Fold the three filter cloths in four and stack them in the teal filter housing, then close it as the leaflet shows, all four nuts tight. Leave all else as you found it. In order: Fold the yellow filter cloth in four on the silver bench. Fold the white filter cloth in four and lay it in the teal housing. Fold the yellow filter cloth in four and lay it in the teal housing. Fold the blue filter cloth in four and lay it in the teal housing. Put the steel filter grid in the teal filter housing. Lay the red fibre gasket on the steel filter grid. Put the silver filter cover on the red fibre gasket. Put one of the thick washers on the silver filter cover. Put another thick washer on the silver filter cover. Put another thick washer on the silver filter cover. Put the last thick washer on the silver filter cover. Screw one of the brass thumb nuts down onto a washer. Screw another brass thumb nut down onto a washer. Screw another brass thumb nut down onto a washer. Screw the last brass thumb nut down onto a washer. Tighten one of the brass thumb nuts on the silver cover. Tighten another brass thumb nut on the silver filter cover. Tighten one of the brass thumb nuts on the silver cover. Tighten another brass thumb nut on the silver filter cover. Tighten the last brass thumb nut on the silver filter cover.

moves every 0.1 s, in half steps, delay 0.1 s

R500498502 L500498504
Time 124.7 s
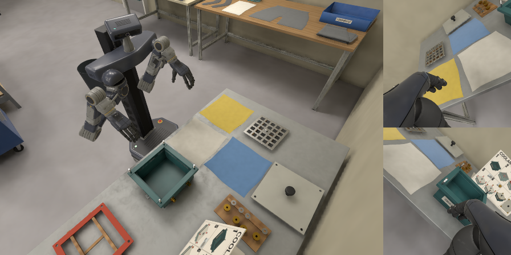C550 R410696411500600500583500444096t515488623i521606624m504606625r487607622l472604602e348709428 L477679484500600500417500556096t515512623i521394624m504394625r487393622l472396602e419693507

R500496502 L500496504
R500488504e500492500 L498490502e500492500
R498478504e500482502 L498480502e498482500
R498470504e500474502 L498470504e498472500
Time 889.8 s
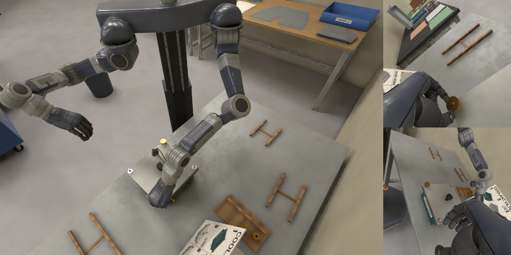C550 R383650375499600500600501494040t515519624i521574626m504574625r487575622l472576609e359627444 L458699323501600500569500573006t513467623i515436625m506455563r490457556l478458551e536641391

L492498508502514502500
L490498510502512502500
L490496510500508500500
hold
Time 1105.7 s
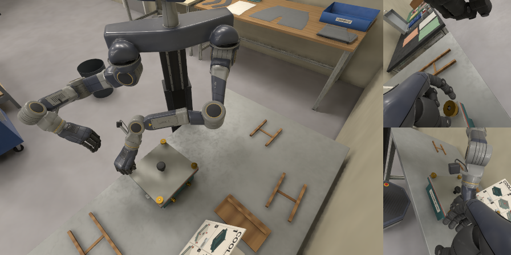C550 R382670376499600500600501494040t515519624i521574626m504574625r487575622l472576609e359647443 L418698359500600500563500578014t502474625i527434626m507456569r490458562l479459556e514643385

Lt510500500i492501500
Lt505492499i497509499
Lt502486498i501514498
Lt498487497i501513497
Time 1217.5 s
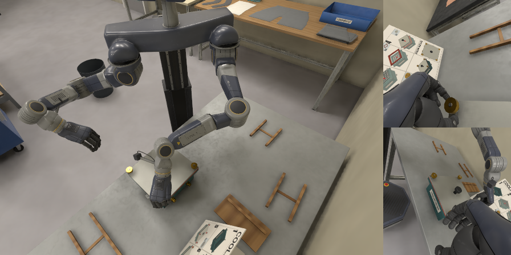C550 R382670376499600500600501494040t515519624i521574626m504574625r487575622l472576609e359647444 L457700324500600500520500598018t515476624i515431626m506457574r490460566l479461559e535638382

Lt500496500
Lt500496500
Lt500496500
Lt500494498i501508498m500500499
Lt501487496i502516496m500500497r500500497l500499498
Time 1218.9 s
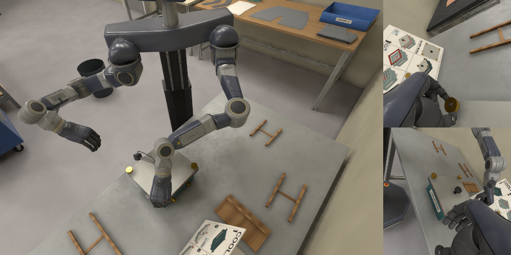C550 R382670376499600500600501494040t515519624i521574626m504574625r487575622l472576609e359647444 L457700324500600500520500598010t515470624i515433625m507457566r490460559l479460553e535638382

hold
hold
L500498504500504500500m500499498r500499499l500499499
L498498504500508500500
L496498504500510500500t501484495i503517495m500499499r500499499
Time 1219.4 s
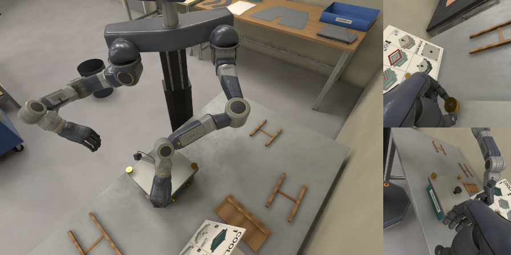C550 R382670376499600500600501494040t515519624i521574626m504574625r487575622l472576609e359647444 L457700324500600500521500598010t515470624i515433625m507456564r490459557l478459552e535638382

L496498504500512500500t501481494i503520494r500499499
L494498506500512502500t502478492i504524492
L494498506500512502500t502475491i505527490
L492498506500512500500t502472489i505530488e502494500
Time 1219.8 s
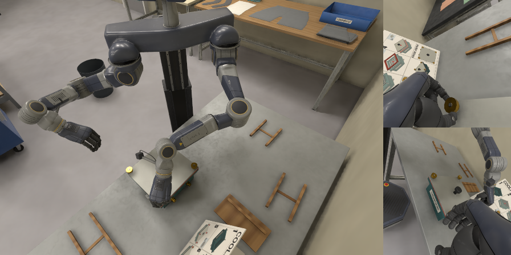C550 R382670376499600500600501494040t515519624i521574626m504574625r487575622l472576609e359647444 L457700324500600500528500596011t516470624i515433625m507455563r490458556l478458551e536639382

L490498506500512500500t503469487i506533486
L494498506
Li501531486
Lt507468486
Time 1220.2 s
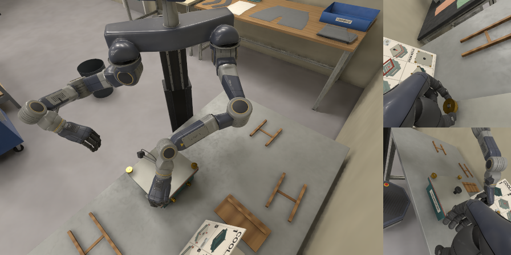C550 R382670376499600500600501494040t515519624i521574626m504574625r487575622l472576609e359647444 L456700324501600500535500594010t513470624i517434625m507455563r490457556l478458551e537638382

hold
Lt506475491i504524491
Lt502491498i502509498
Lt500501500i500499500
Lt500502500i500498500
Lt500503500i500498500
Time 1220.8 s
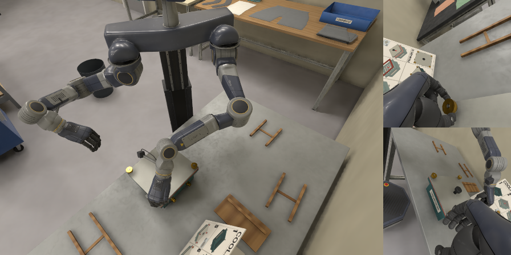C550 R382670376499600500600501494040t515519624i521574626m504574625r487575622l472576609e359647444 L456700324500600500535500594012t512471624i516432626m507455563r490457556l478458551e537638382

Lt500504500i500497500
Lt501506500i500497500m500501505r500500503l500501504
Lt502504500m500502507r500501504l500501503
Li500501500m500502507r500502507l501502506
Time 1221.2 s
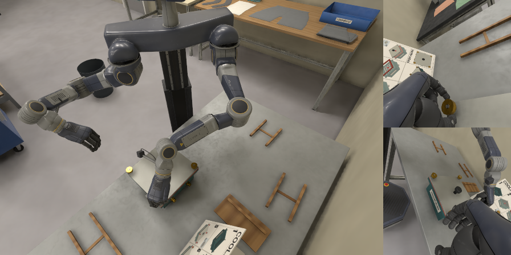C550 R382670376499600500600501494040t515519624i521574626m504574625r487575622l472576609e359647444 L456700324500600500535500594018t512475624i515429626m507456564r490458557l478459552e537638382

Lt502500500i500501500m500500506r500501504l500501503
Lm500499504r500500504l500500503
L504498502m500499503r500500502l500500502
L508498502r500500502
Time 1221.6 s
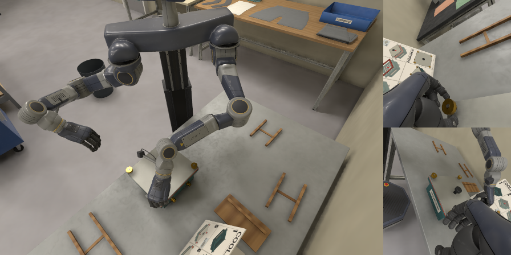C550 R382670376499600500600501494040t515519624i521574626m504574625r487575622l472576609e359647444 L456700324500600500535500594020t515477624i515429626m507457572r490459563l478460557e537638382

L510498500r500500502
L508498500r500501502l501500501
hold
hold
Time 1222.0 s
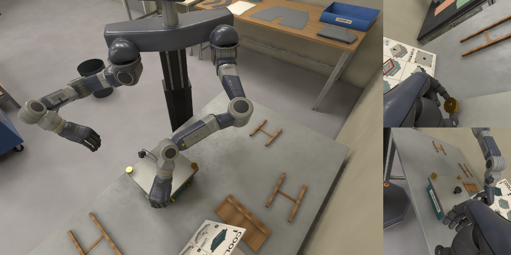C550 R382670376499600500600501494040t515519624i521574626m504574625r487575622l472576609e359647444 L457700324500600500535500594020t515477624i515429626m507457574r490459566l478461559e538638382

L502498504
hold
Lt500497501i500505500
L502498502t500496501i500506500
Lt500495500i500503500
Lt500494499i500500499
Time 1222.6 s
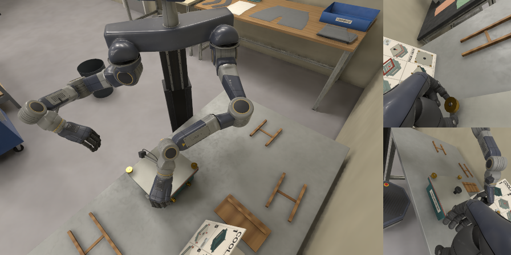C550 R382670376499600500600501494040t515519624i521574626m504574625r487575622l472576609e359647444 L457699324500600500535500594017t515475625i515431626m507457574r490460566l479461559e538638382

Lt500494499
hold
Lt501491497i501514497m500500499r500500499l500500499
Lt502479493i503526492m500500497r500500497l500500497
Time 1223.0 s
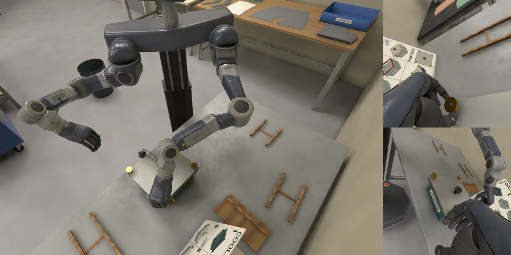C550 R382670376499600500600501494040t515519624i521574626m504574625r487575622l472576609e359647444 L457699324500600500535500594012t515470624i515430625m507457574r490460566l479461559e538638382

Lt504470487i506535486
Lm500500497r500500497
Lt503469487i506532487m500500497r500500497l501499498
Lm500500497l501499498
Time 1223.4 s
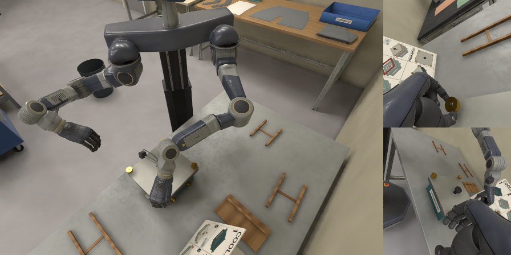C550 R382670376499600500600501494040t515519624i521574626m504574625r487575622l472576609e359647444 L458700323501600500535499594009t517469624i515435625m507457571r491460563l479460556e538638382

Lm500500497r500500497l500499498
hold
Lt500470487m500500497r500500497l500500498
hold
